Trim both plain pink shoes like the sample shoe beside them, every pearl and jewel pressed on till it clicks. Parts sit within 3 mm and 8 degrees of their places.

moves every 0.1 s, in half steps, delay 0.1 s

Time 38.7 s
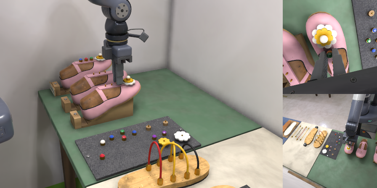C527 R480598465500600500547500412013e430477437

R500502500500498500510
R500502500500498500507
hold
hold
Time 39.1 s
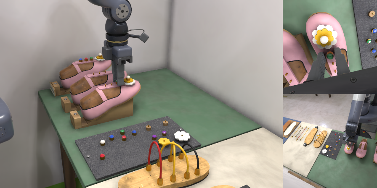C527 R481598465500600500548500412020e430477437

R499492498
R498480497
R496478498
R497486499
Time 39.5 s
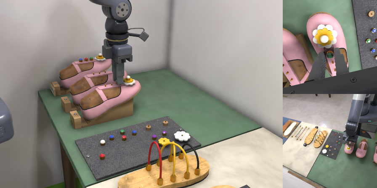C527 R480596465500600500548500412020e429476436

R500492500
hold
hold
R499500498500500500480
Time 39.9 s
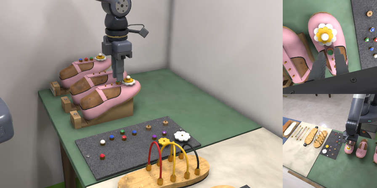C527 R480594465500600500548500412020e428476436

hold
hold
hold
R499500498
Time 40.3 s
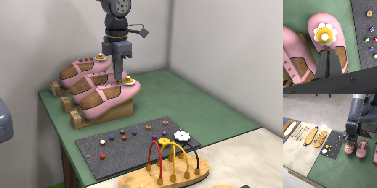C527 R480594465500600500548500412000e428476436

R499506498
R499512498
R500518500
R500524500
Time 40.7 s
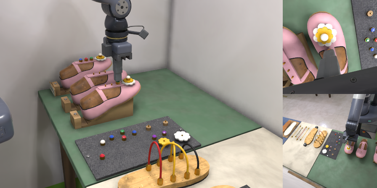C527 R480595465500600500548500412000e428476436

R499530498
R499530498
R499518498
R499504498499500503520
